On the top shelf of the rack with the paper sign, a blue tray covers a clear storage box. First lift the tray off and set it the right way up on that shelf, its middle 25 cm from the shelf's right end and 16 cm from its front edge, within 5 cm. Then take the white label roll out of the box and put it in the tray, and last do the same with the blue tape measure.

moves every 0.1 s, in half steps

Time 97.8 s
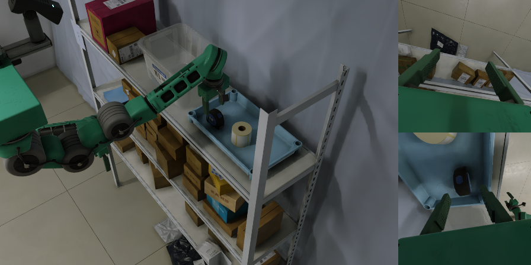C546 R509771545503599512425510435065e428742497 L380888576500600500440500580104e287817558

R464426473513502485500
R464436473513500485500
R472452476509500489500
R481468485506500494500
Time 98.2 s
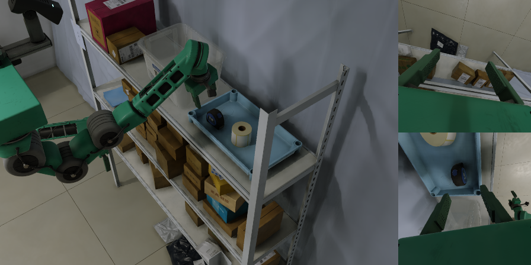C546 R502758539514597520426524437065e420745492 L379888576500600500440500580104e287817558

R492486495
R496496498
hold
hold
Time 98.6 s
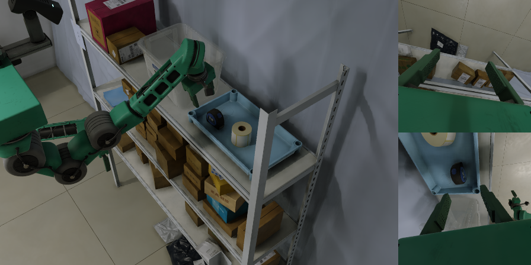C546 R501756539515597521426525437065e419745491 L380888576500600500440500580104e287817558

hold
hold
hold
hold
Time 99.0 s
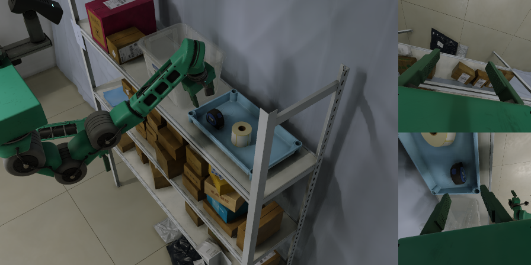C546 R501756539515597521426525437065e419745491 L380888576500600500440500580104e287817558

hold
hold
hold
hold
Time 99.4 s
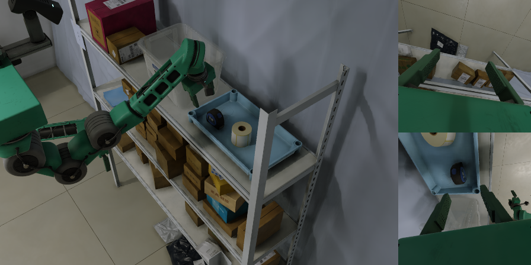C546 R501756539515597521426525437065e419745491 L380888576500600500440500580104e287817558

done
